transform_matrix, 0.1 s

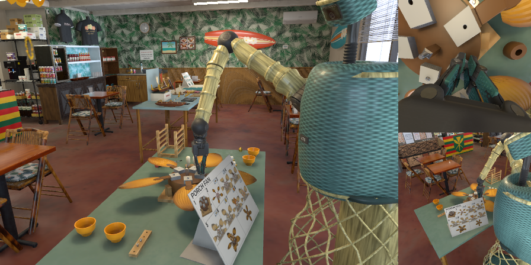R 549 -391 893, 1 0 -100, -100 -2 -1, 9. Base. Camera 752 985 1491, -14 -95 -27, -99 15 -2
matrix: 0.023 -1.000 0.007 0.549 -1.000 -0.023 0.002 -0.391 -0.002 -0.007 -1.000 0.893; gripper: 0.009
base: 0.000 0.000 0.000

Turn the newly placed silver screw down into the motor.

matrix: -0.345 -0.939 -0.001 0.543 -0.939 0.345 0.006 -0.389 -0.005 0.003 -1.000 0.893; gripper: 0.000
